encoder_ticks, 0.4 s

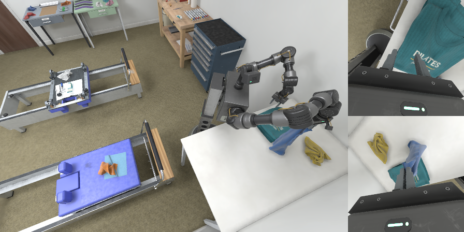R joints 147 20 -124 91 -73 42 43, 541 -212 1206, 19 1 -98, -91 -37 -18, 4. L joints 122 20 -116 117 -64 21 62, 458 144 977, 0 0 -100, 83 -56 0, 47. Torso joints 673. Base. Camera -195 -909 2081, -17 52 -84, 96 27 -2
3719,2272,632,3084,1217,2530,2540,4,3440,2271,733,3382,1321,2285,2749,47,673,0,0,2048

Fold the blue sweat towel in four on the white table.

3775,2227,619,3056,1196,2612,2689,2,3439,2270,733,3382,1321,2285,2749,47,673,0,0,2048
